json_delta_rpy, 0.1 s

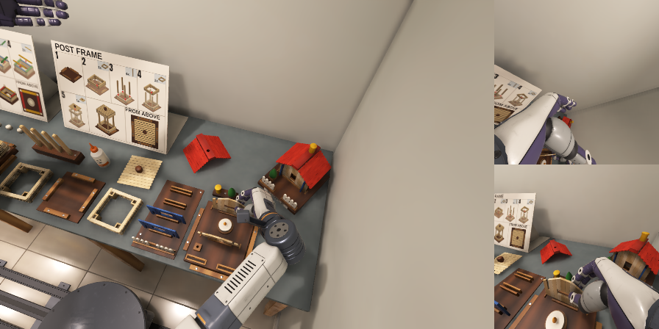R 592 -359 87, -12 60 -79, 95 29 8, 1, tips 15 38 124, 24 55 125, 6 53 126, -10 40 63, -22 39 56. L 547 37 542, 18 -98 1, -93 -17 33, 96, tips 15 12 123, 21 -106 124, 4 -106 125, -13 -107 122, -28 -104 102. Base. Camera 328 -521 766, 49 26 -83, 51 -86 3

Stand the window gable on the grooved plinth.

{"right": {"position": {"x": -0.9, "y": 3.1, "z": -1.7}, "rotation": {"roll": -1.1, "pitch": 0.0, "yaw": 0.0}, "grip": 0.00}}
